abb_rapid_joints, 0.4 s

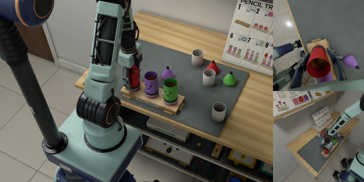R joints 0 25 19 129 -17 28 -58, 381 108 76, 0 0 -100, 100 1 0, 72. Torso joints 340. Base. Camera -486 -511 1189, 55 38 -74, 50 -86 -8
MoveAbsJ [0.4,24.8,19.4,129.0,-16.5,28.5,-58.4], vmax, fine, tool0;
g_MoveTo 71.7;
Set_torso [339.8];
Set_base [0.0,0.0,0.0];

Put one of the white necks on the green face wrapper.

MoveAbsJ [5.1,15.9,24.2,127.2,-10.0,38.6,-64.3], vmax, fine, tool0;
